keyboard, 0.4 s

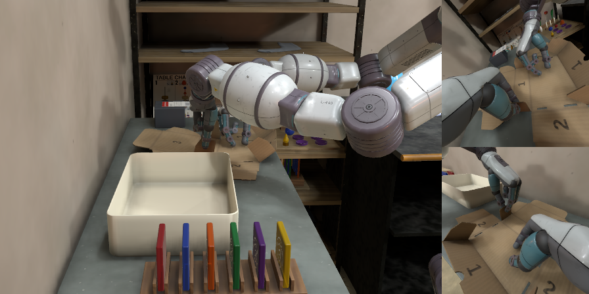R 60 480 1510, 18 90 -39, -93 3 -36, 8, tips 20 38 153, 23 80 155, 8 54 93. L -44 442 1377, 0 100 3, 26 3 -96, 0, tips 20 -50 152, 25 -66 154, 9 -56 78. Base. Camera 504, 0 32 95, 100 -1 0

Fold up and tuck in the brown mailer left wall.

R> d19 f7 s6 e7 x2 thumb 3 0 0 index 1 -2 -1 L> thumb 1 0 0
